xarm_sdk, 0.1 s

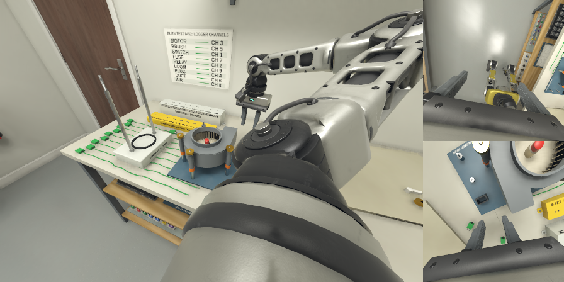R 146 -606 182, 0 0 -100, 99 -15 0, 37. L 300 164 442, 0 0 -100, 0 -100 0, 110. Base. Head -66 38. Camera 75 -79 492, 32 -72 -61, -91 -41 0
right.set_servo_cartesian([146.5, -606.2, 181.6, 180.0, 0.1, 81.3])
right.set_gripper_position(288)
left.set_servo_cartesian([299.8, 164.3, 442.2, 179.9, 0.0, 0.1])
left.set_gripper_position(850)
base.move(0.0, 0.0, 0.0)
head.move(-66.1, 37.9)

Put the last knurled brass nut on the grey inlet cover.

right.set_servo_cartesian([146.6, -606.0, 181.6, 180.0, 0.1, 81.3])
left.set_servo_cartesian([299.5, 164.4, 442.3, 179.9, 0.0, 0.0])
base.move(-6.8, 0.0, 0.0)
head.move(-66.0, 37.9)
